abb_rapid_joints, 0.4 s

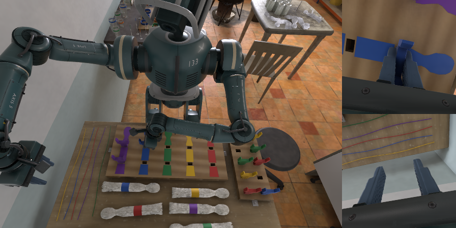R joints -42 137 30 73 -51 82 -82, 515 -405 221, -1 0 -100, 100 1 -1, 46. L joints 76 5 -92 105 -108 72 11, 320 -131 27, 0 -34 -94, -100 -1 0, 11. Torso joints 404. Base. Camera 650 -20 771, -56 0 -83, -3 100 2
T_ROB_R: MoveAbsJ [-42.1,136.9,29.9,72.7,-51.5,81.7,-81.9], vmax, fine, tool0;
T_ROB_R: g_MoveTo 45.9;
T_ROB_L: MoveAbsJ [75.6,5.3,-91.6,104.9,-108.3,71.5,10.5], vmax, fine, tool0;
T_ROB_L: g_MoveTo 11.5;
Set_torso [404.2];
Set_base [0.0,0.0,0.0];

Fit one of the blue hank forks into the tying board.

T_ROB_L: MoveAbsJ [75.5,5.4,-91.7,104.9,-108.4,71.4,10.5], vmax, fine, tool0;
T_ROB_L: g_MoveTo 34.5;
Set_base [-0.1,0.1,0.0];
